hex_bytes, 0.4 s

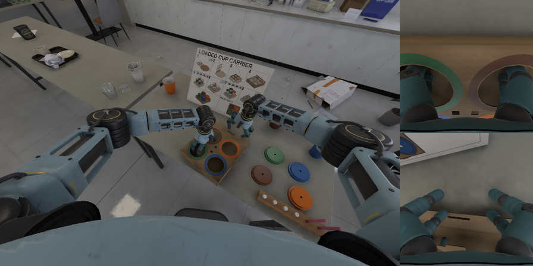R 204 612 431, -8 99 13, 75 14 -64, 64, tips 19 -40 124, 19 40 124, -19 41 124, -19 -40 124. L 19 618 340, 0 100 1, 67 -1 75, 112, tips 19 65 131, 19 -67 131, -19 -68 131, -19 65 132. Base. Head 6 56. Camera 631, 0 83 56, 100 0 0

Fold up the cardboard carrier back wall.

7DD7EC74685B6D496C6C98008008008008008008007F180280080D7FD8017FB7FE80080080017480080080080080D80280081380480081C7F9800800800800800
